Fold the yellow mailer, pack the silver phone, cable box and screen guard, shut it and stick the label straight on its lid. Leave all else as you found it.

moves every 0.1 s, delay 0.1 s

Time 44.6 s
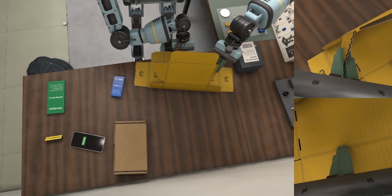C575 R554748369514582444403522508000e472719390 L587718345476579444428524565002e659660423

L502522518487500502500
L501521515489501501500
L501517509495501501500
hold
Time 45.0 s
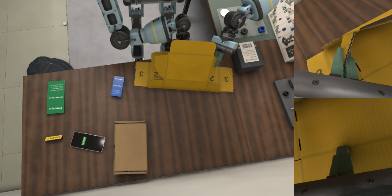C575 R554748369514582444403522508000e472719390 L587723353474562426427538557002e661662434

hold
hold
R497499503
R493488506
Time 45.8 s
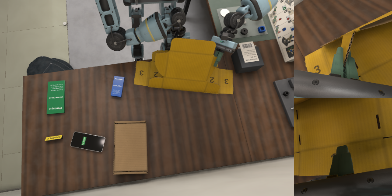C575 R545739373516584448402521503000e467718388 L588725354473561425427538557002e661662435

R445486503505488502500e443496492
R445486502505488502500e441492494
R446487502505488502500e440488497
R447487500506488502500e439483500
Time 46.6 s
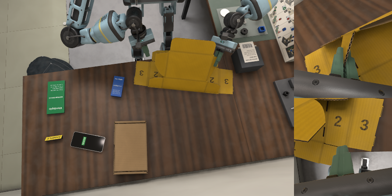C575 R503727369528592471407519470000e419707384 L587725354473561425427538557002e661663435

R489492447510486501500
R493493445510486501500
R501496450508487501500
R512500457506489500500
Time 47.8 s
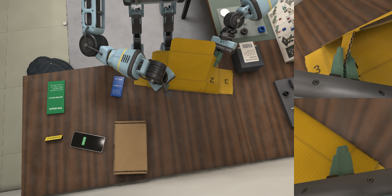C575 R530733332530595504423527442000e446695366 L587725354473561425427538557002e661663435

R502510520 L500509511
R501510518 L501511514503499499500
R501510515 L501514514
R501511513 L501517513
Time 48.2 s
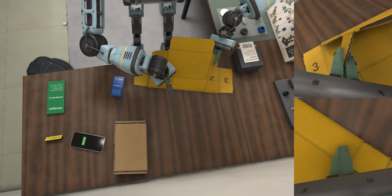C575 R531738340530595504424527441000e445698368 L587727358474560425427538556002e661663436

R501514512 L501521513
R501515511 L501523512
R501515509 L500520509
hold
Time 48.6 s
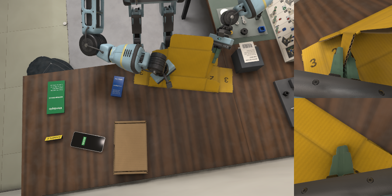C575 R531740344531595503424527441000e444701370 L588731361475557422426541553003e661664437

L499513505
hold
hold
hold
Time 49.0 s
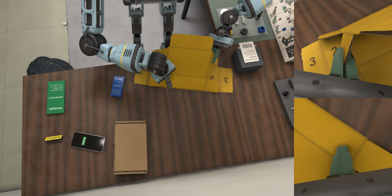C575 R531740344531595503424527441000e444701370 L588731362475557422426541553003e661665437

hold
R500515504
R500518504
R500520504
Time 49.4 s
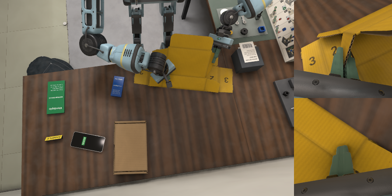C575 R531741344531595504424527441000e444701370 L588731362476558422426541553002e661665437

R500521504
R500521504
R500522504
R500522504
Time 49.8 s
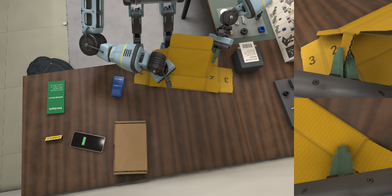C575 R531741344532595504424528441000e443702371 L588732362476558422426541554002e661665437

R500522504
hold
R500522503
R500523503
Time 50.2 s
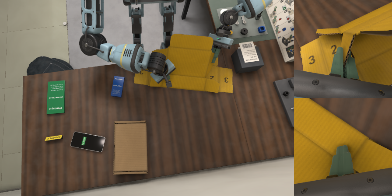C575 R531741345532595504424528441000e443702371 L588732362476559423426540554002e661665437

hold
hold
hold
R500523503
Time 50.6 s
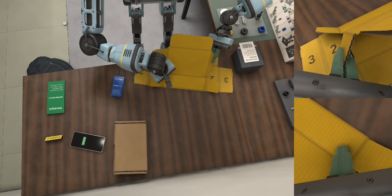C575 R531742345532595504424528441000e443702371 L588732362476559423426540554002e661665437

hold
hold
hold
R500523503
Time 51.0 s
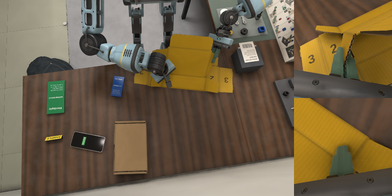C575 R531742345532595504424528441000e443702371 L588732363476560423426540554002e661665437

hold
R500523502
hold
R500523502
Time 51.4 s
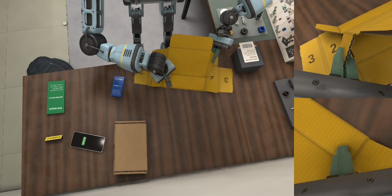C575 R531742345532595504424528441000e443702371 L588733363476560424426540554002e661665437

hold
R500523502
R500523502
R500523502
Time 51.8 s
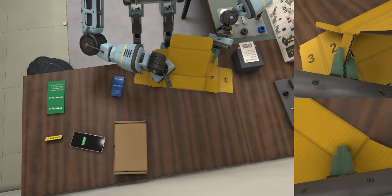C575 R531742345532595504424528441000e444702371 L588733363476561424426540555002e661665437

R500523502
hold
hold
hold
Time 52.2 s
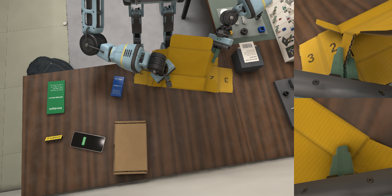C575 R531743345532595504424528441000e443702371 L588733363477561424426540555002e661665437

hold
R500513498 L498498496
R499504495 L497491492503502502500
R499494489 L497486487504502502500
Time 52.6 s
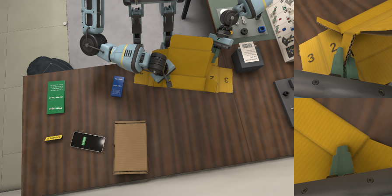C575 R531742345531595505424528441000e444702371 L588732362477563426427539556002e661665437

R498486483 L497483486504502501500
R497480473 L498484487508501501500
R495475466 L499487487512500500500
R481475472499502500500 L499489486513500499500
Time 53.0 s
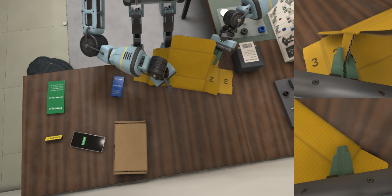C575 R530735336530595504424527441000e445698368 L588725356475570433427532560002e661662435

R465477483498504500500 L499490485514500499500
R453478493498505500500 L499491486514500499500
R449480501498505500500 L499491486514500499500
R454484511497506501500e455495512 L499493485514500500500
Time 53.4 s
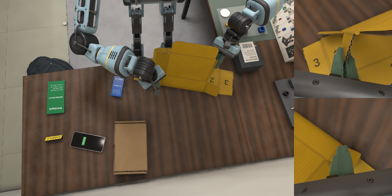C575 R514724330530595500420525445000e436693366 L587720350476582448428521566002e660661426

R463489521496507501500 L499493484515500500500
R477496536495508502500 L499494484516500499500
R489503549494509502500 L498495482517500499500
R500507554494509502500 L499496483516499499500
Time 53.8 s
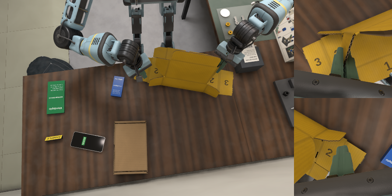C575 R501721342528595490414520453000e418693373 L587716343477592468428506570002e656660414

R508510554495509502500 L499498485514499499500
R518511550497508502500 L499500487511500500500
R526513547499507502500 L499502489509500500500
R533514545500506501500e539513492 L499503492507500500500
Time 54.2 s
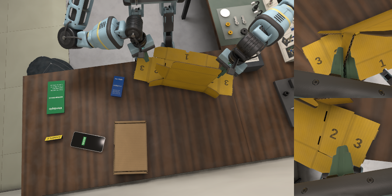C575 R505725365523595479408515463000e419700378 L586714337478597486428494570002e650659402

R536515543500506501500e542500483 L499503495505500500500
R534514538500505501500e543495482 L499504498503499500500
R529512533501505501500e541493485 L500504500502499501513
R519508522e528493489
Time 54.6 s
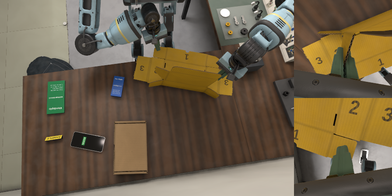C575 R520731382520595477405513471000e437703373 L586714334479597492428491569002e647659397

R509504511e513494493 L500503500501500500524
Re504497497 L501499500500500500500
L501494501
R500500500 L505481502
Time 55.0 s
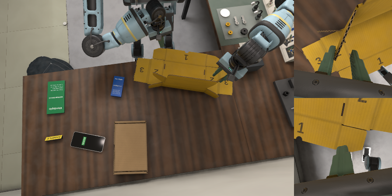C575 R523733386519595477405513473000e445701369 L586714335479597492428490569030e647659397

R501500500500501500500 L507469503500499500497
L507470508500495501500e507486509
R500500500500500500500 L504479514500490502489
L500494524499481504500
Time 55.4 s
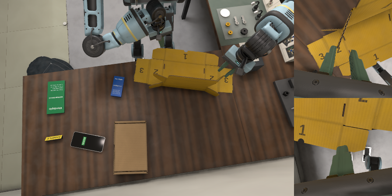C575 R524733387519595477404513474000e445701369 L589702337478597491425489565020e649655400

L497508532498472506483
L495517538497468508500
L494517538497468508500
L495514531499473507500
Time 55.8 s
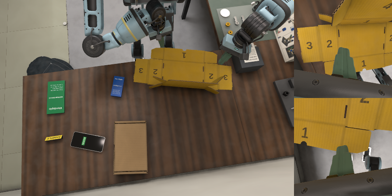C575 R524732386519595477405513473000e445701369 L587706351476594477406484530000e656655413

L496510521499480505500
L498505511500490503500
L500502504500497501500
hold
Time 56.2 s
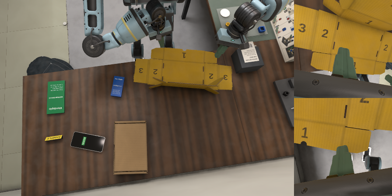C575 R523732386519595477405513473000e445701369 L586709359477592470403478507000e659657422

hold
R507502498498503499500 L502495491500506500510
R516505495496506499500 L505490482500514500515
R527508491493510498500e527503504 L508484473499522500500e497493489
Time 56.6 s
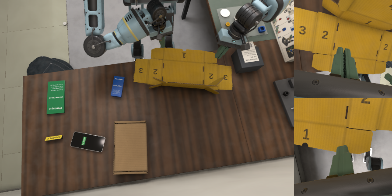C575 R525733386519595475404513476000e446702369 L587708357475592471403478513009e659657422

R535509488491513497500e534504506 L511479466498528500512
R539510487490515496500e539506508 L512475461498533501500
R539511487490516496500e541507510 L511477460498534501508
R537511487490515496500e538505511 L508481464498530500500
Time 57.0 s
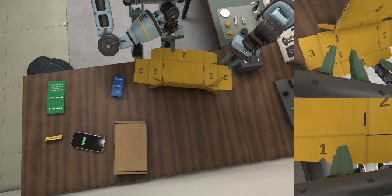C575 R541737381517590459401516494000e461704372 L591699342464592483418477553033e657654414

R533511489491513496500e533504512 L504491471498524500500
R522511493494508497500 L497508481498515500500
R511511497496504498500 L491522490499507500500
R504513499 L487529496
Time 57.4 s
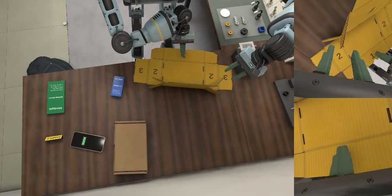C575 R552742376513584447402520508000e475706376 L592698331459591493438478576035e651654402

R502513500 L487530497
R500514500500500500500 L487529498
R500513500 L488527498499500500497
R500510500 L491519499
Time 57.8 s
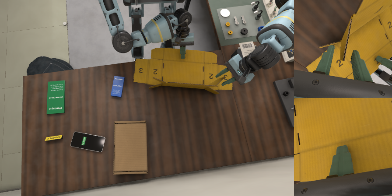C575 R553747376513583445403521508000e475708378 L586710330459591494439478576035e648660399

R500508499 L496511499
L499505499500500500497
hold
L501500499500500500497
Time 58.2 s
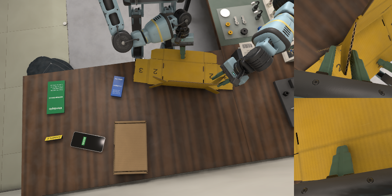C575 R553748376513582445403521508000e475708379 L584715330459591493439478576029e647662398

hold
L501500500500500500497
hold
L500500499500500500497
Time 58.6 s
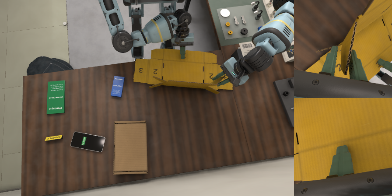C575 R553748376513582445403521508000e475708379 L584715330459591493439479576023e647662398

hold
L500500499500500500497
hold
L501500500500500500497
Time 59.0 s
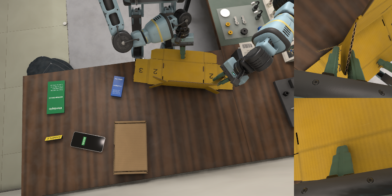C575 R553748376513582445403521508000e475708379 L584715330459591493439479576017e647662398

hold
L501500499500500500497
hold
L500500499501500500497
